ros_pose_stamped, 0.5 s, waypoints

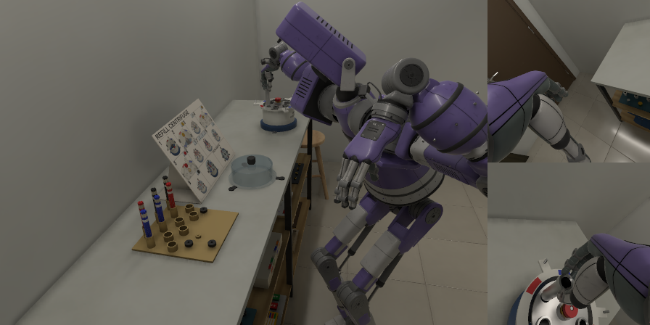R 59 -791 212, 0 0 -100, 8 -100 0, 22, tips 15 27 124, 24 65 125, 6 64 125, -10 43 56. L 330 400 340, 0 0 -100, -92 -39 0, 96, tips 15 12 123, 21 -106 124, 4 -106 125, -13 -107 122. Base. Camera 718 936 731, -25 -86 -45, -95 31 -7
right_pose: {position: {x: 0.0590, y: -0.7914, z: 0.2124}, orientation: {x: 0.999, y: 0.038, z: -0.001, w: 0.002}}
right_gripper: {position: 0.0224}
right_thumb: {thumb_x: 0.0151, thumb_y: 0.0271, thumb_z: 0.1241}
right_index: {index_x: 0.0238, index_y: 0.0647, index_z: 0.1252}
right_middle: {middle_x: 0.0064, middle_y: 0.0642, middle_z: 0.1254}
right_ring: {ring_x: -0.0100, ring_y: 0.0431, ring_z: 0.0558}
left_pose: {position: {x: 0.3302, y: 0.4000, z: 0.3404}, orientation: {x: 0.834, y: -0.552, z: 0.000, w: 0.001}}
left_gripper: {position: 0.0960}
left_thumb: {thumb_x: 0.0151, thumb_y: 0.0120, thumb_z: 0.1231}
left_index: {index_x: 0.0211, index_y: -0.1057, index_z: 0.1242}
left_middle: {middle_x: 0.0040, middle_y: -0.1062, middle_z: 0.1253}
left_ring: {ring_x: -0.0125, ring_y: -0.1069, ring_z: 0.1215}
base: {forward: 0.0000, left: 0.0000, turn_left: 0.000}

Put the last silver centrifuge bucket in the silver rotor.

right_pose: {position: {x: 0.0565, y: -0.7927, z: 0.2044}, orientation: {x: 0.999, y: 0.033, z: -0.001, w: 0.001}}
right_gripper: {position: 0.0083}
right_thumb: {thumb_x: 0.0176, thumb_y: 0.0485, thumb_z: 0.1172}
right_index: {index_x: 0.0219, index_y: 0.0533, index_z: 0.1215}
right_middle: {middle_x: 0.0060, middle_y: 0.0528, middle_z: 0.1210}
right_ring: {ring_x: -0.0099, ring_y: 0.0431, ring_z: 0.0557}
left_pose: {position: {x: 0.3299, y: 0.3990, z: 0.3400}, orientation: {x: 0.832, y: -0.555, z: 0.002, w: 0.001}}
